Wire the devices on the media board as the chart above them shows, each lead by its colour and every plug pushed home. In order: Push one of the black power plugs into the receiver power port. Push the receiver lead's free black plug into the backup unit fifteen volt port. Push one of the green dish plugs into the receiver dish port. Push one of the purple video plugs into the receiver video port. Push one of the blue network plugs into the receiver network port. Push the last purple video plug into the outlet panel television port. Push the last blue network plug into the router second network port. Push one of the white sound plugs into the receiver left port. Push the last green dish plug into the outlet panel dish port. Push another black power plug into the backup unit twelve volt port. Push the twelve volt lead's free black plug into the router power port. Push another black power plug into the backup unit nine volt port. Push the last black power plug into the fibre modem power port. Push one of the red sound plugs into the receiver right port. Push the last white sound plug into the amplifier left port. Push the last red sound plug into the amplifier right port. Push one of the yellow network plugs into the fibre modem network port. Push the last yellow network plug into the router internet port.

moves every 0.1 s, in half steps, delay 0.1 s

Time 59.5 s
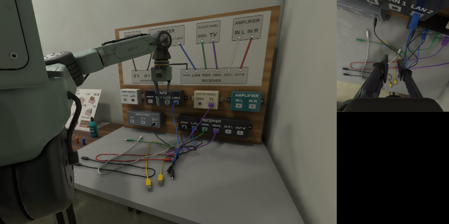C515 R491532416501600507600500494024e419498363

R418546429494444500500e412516448
R416548429494444500497e412516440
R417546427494444498500e417516433
R417546427496442499500e417516425
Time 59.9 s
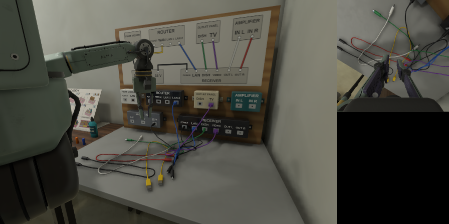C515 R473542400498600505594500535018e399501351

R418546427496444499500e427516422
R418546427494444498497e426518411
R417546427494444498500e432520404
R418548429496444499500e438520398
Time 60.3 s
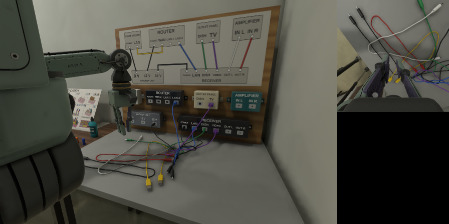C515 R456552384499600502571500571015e382504333

R425554434498450499500
R436560444499458497500
R459560464498472499500
R487550487
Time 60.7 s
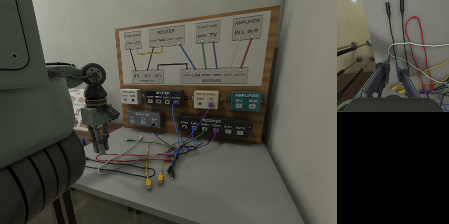C515 R439564369500600501539499592015e370511311

R498532499
R499510502
R500500500500500500500
hold
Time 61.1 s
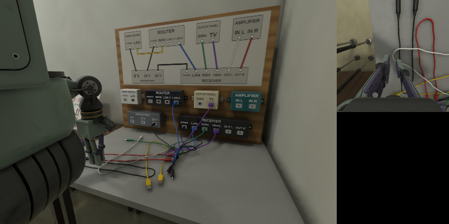C515 R438571368500600500536500593015e369514309

R500502500
R499520502
R497540501
R498544499e497514497
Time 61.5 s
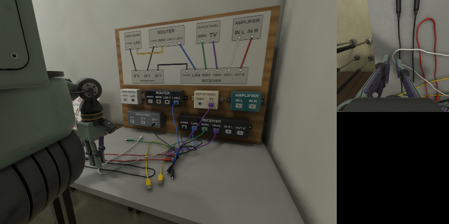C515 R437574368500600500535500594015e369515309

R498540499
R500534500
R501526498
R501516498
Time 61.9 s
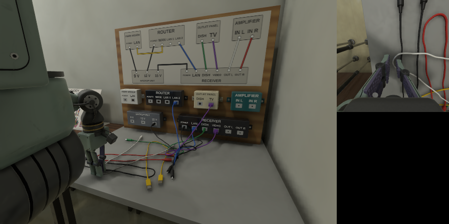C515 R437582368500600500535500594015e369519309

hold
R500502500500500500497
R500502500500500500492
hold
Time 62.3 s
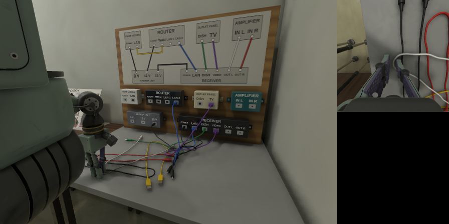C515 R437583368500600500535500593013e369520309

hold
R500500500500500500497
hold
hold
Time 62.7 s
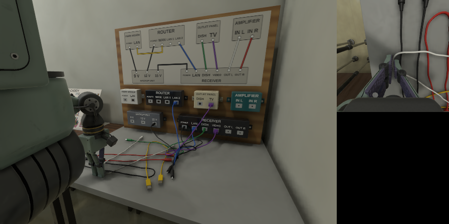C515 R437584367500600500535500593003e369520309

hold
hold
R499482502500500500509
R499460502500500500490
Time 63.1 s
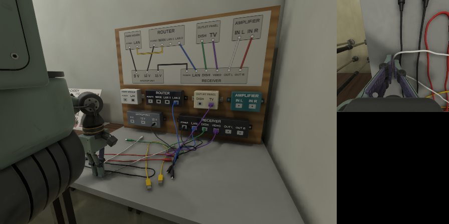C515 R437583367500600500535500594003e369520309

R499438502
R501424503503500499509
R504414506505500497500e504456493
R504410508505500497500
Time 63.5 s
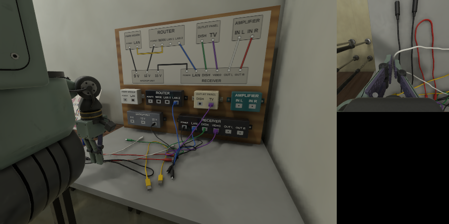C515 R438569368501600502535498593004e369515308

R505408512507500498500
R506406513508500496500
R506408513509500497500
R506406513509500497500e511460499
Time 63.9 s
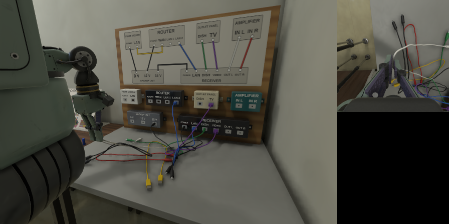C515 R439548371503600507535492593004e370506307

R506406513509500497500e513458500
R505408512509500499500e514460502
R506406514509500497500e515460505
R506406513508500496500e515462505
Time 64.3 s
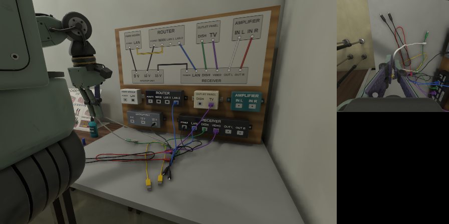C515 R440528373504599515535485592004e373498307

R506406513509500497500e517462506
R506406514509500497500e519462506
R506408514509500497500e520470517
R506412513509500499500e518488535
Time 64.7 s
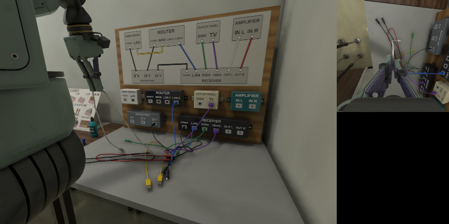C515 R441507376507597521534478591004e377489309

R505418512509500499500e517496543
R505428510507500498500e517498543
R504446508505498497500e517500539
R502462507504500499500e513498525
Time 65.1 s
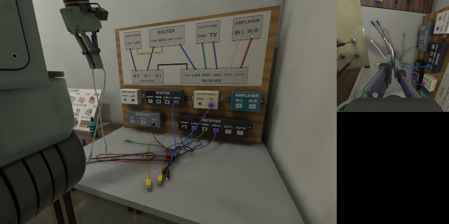C515 R442490378509596527534472590004e381487317

R501482504
hold
hold
hold
